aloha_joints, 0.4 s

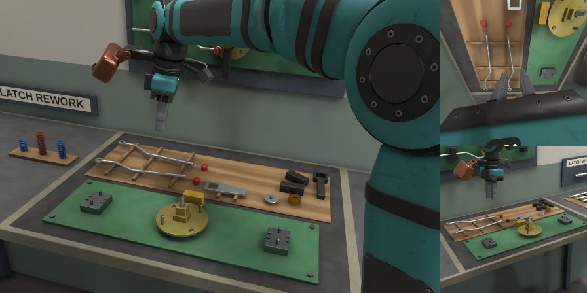R joints -43 6 93 7 77 -61, 542 476 155, -3 13 -99, -98 -22 0, 26. Camera -164 187 480, 87 18 -45, 23 -97 5
[-0.744, 0.111, 1.619, 0.116, 1.347, -1.071, 0.23]

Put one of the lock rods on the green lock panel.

[-0.722, 0.173, 1.647, 0.186, 1.023, -0.572, 0.23]
